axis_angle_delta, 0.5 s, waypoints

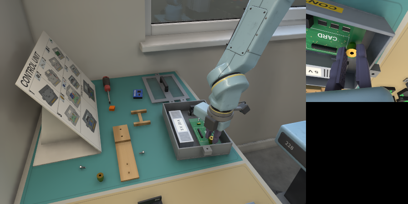R 440 -93 46, 0 0 -100, -39 92 0, 15. Base. Camera 739 308 495, -21 -80 -57, -97 25 1

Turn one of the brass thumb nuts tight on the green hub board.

position: 1.0 -0.1 -0.2; rotation: 0.00 0.00 -1.00 67.7; gripper: 0.0
base: 0.0 0.0 0.0
